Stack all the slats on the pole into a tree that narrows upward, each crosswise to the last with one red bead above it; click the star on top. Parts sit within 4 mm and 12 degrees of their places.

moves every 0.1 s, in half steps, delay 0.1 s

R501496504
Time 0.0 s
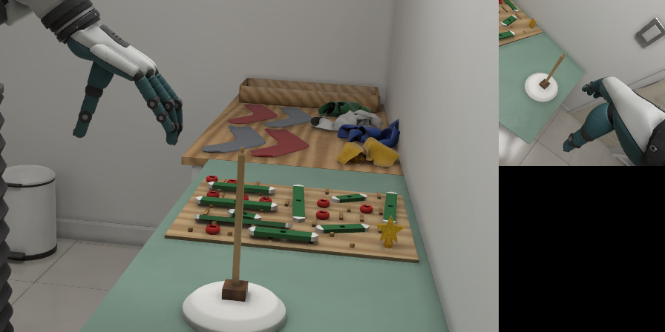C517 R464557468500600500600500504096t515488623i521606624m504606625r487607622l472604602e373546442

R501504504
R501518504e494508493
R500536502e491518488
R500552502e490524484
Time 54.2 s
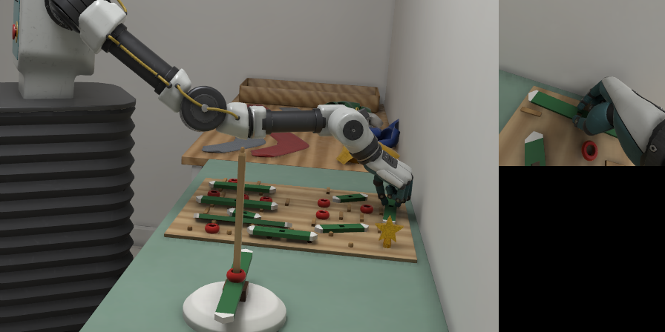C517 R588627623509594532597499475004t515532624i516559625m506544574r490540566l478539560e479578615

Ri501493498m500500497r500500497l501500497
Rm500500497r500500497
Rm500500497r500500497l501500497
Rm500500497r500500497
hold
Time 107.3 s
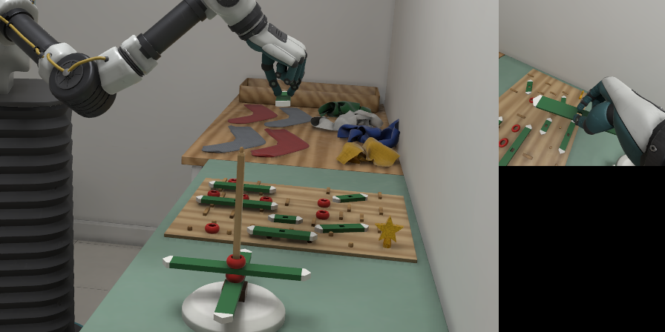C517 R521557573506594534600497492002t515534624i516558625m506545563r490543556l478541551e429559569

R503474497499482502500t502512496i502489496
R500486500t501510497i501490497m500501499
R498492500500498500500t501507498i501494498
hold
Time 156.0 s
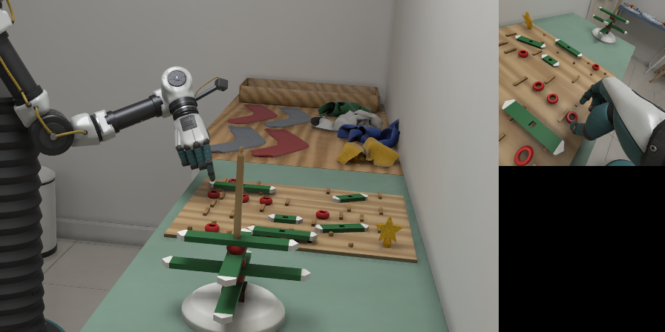C517 R486618629534594504511500401023t515520624i515574625m506544574r490541566l479539560e392600638

R502538500
R498526500
R497516503
R499506502
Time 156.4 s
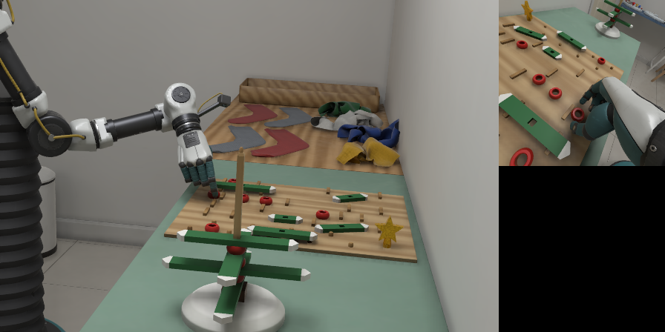C517 R487627629534594504511500401023t515520624i515574625m506544574r490541566l479539560e391600637

hold
hold
hold
Rt500505500i500495500
hold
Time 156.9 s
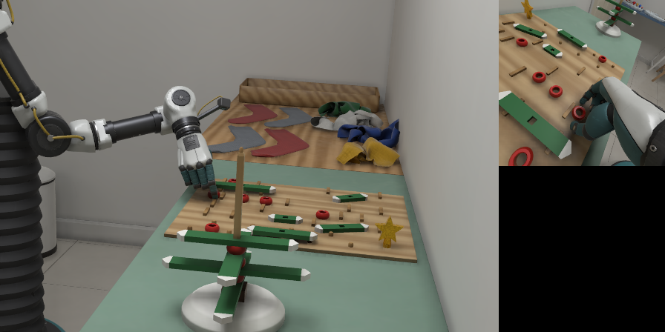C517 R487628629534594504511500401023t515520624i515573625m506544574r490541566l479539560e391600637

Rt500505500i500495500
Rt500504500i500495500
Rt500504500i500495500
Rt500501500i500498500
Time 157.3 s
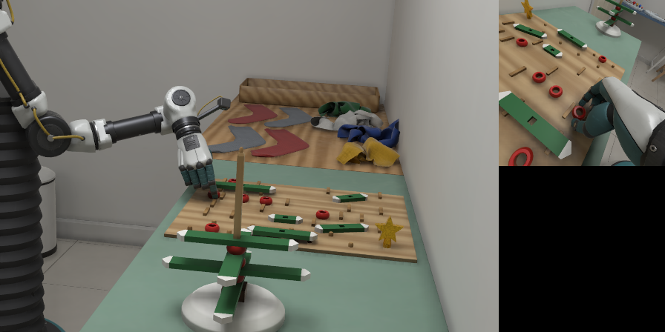C517 R487628629534594504511500401015t515526625i515568626m507544574r490541566l479539560e391600637

Rt500506498i500494498m500500499l500500499
Rt501513496i502488496m500500497r500500497l500500497
Rt501518495i502484495
Rm500500497r500500497
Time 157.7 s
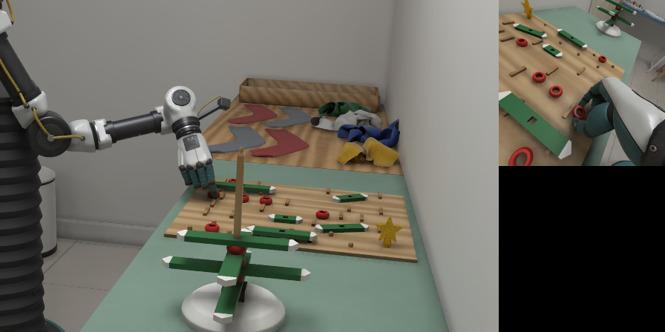C517 R487628629534594504511500401013t515527624i516566625m507544573r490541564l478540558e391600637

Rm500500497r500500497l501501498
Rm500500497l501501498
Rm500500497r500500497l501501498
Rt501511497i502490497m500500497r500501497l500500498
Rt501506499i501494499m500500497l500500498
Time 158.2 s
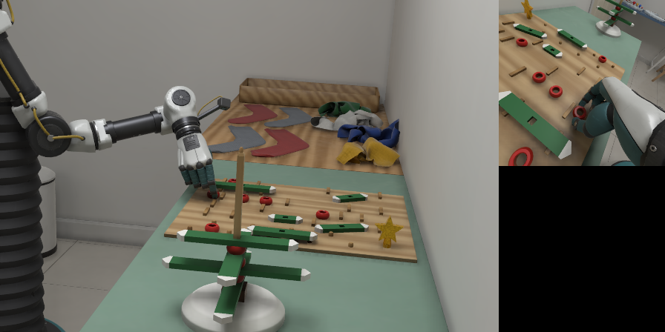C517 R487628629534594504511500401012t515528624i515566625m507544569r490540561l479541555e391600637

R498494500m500500497r500501497l500500498
R498484500m500500497l500501498
R498468500m500501498r500501498
R501442498
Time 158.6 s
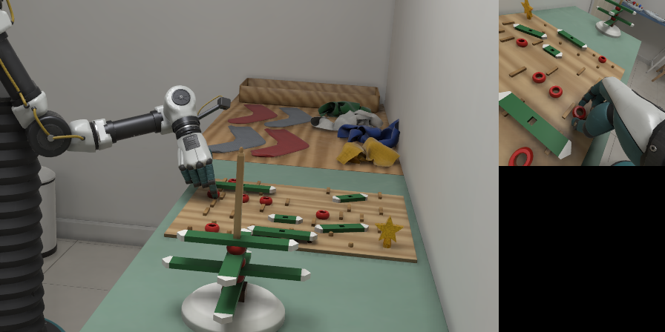C517 R487627629534594504511500401013t515527624i515567625m507544565r490541557l478541552e391600637

R507420494
R523406482500498500500t500509498i501491498m500500499r500501499
R536402471500496500500
R547400462500494500500t500510498i501490498l500500499
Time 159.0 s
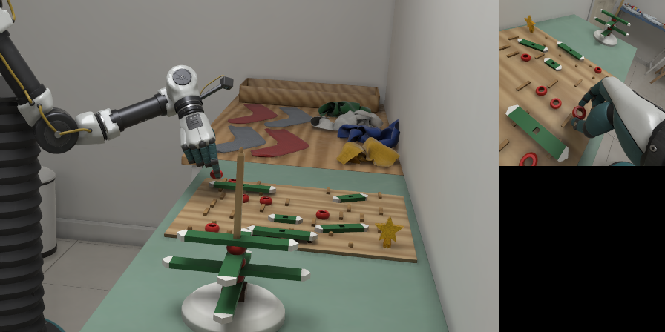C517 R489613628534594504511500401013t515527624i515566625m507545563r490542556l478542552e396598637

R550400460500494500500
R550400460500494500500
R550400460500494500500
R550400460500494498500
